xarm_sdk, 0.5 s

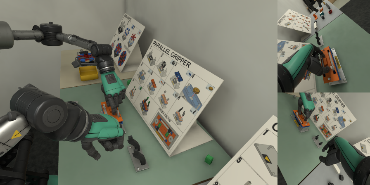R 421 -272 982, 0 0 -100, 87 50 0, 7, tips 15 31 124, 15 63 125, 7 44 74, -10 40 66, -21 39 60. L 489 -5 896, 0 0 -100, -16 99 0, 26, tips 15 -18 124, 15 -75 125, 6 -44 70, -10 -40 61, -22 -40 55. Base. Camera 405 -578 1342, 27 79 -55, 95 -31 2
right.set_servo_cartesian([421.3, -271.9, 981.5, -179.7, 0.0, 120.1])
right.set_gripper_position(66)
right.move_thumb(14.6, 30.9, 124.0)
right.move_index(15.4, 63.0, 125.3)
right.move_middle(6.6, 43.7, 73.8)
right.move_ring(-10.1, 40.0, 65.9)
right.move_little(-21.0, 38.6, 59.8)
left.set_servo_cartesian([489.4, -5.4, 896.4, -179.9, -0.1, -170.5])
left.set_gripper_position(231)
left.move_thumb(14.6, -18.1, 124.2)
left.move_index(15.3, -75.0, 125.1)
left.move_middle(6.5, -43.6, 70.4)
left.move_ring(-10.1, -40.2, 61.5)
left.move_little(-21.9, -40.0, 54.6)
base.move(0.0, 0.0, 0.0)

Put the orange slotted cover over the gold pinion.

right.set_servo_cartesian([421.4, -272.0, 981.5, -179.7, 0.0, 120.1])
right.set_gripper_position(63)
right.move_thumb(14.7, 30.7, 124.0)
right.move_index(15.3, 62.8, 125.2)
right.move_middle(6.6, 43.7, 73.9)
right.move_ring(-10.2, 39.9, 65.9)
right.move_little(-20.7, 38.6, 59.8)
left.set_servo_cartesian([489.3, -5.2, 894.5, -180.0, -0.1, -170.5])
left.set_gripper_position(0)
left.move_thumb(16.3, -40.1, 119.1)
left.move_index(16.8, -55.6, 120.9)
left.move_middle(6.5, -43.5, 70.2)
left.move_ring(-10.0, -40.6, 62.3)
left.move_little(-20.4, -39.2, 55.9)
base.move(0.0, -0.1, 0.0)
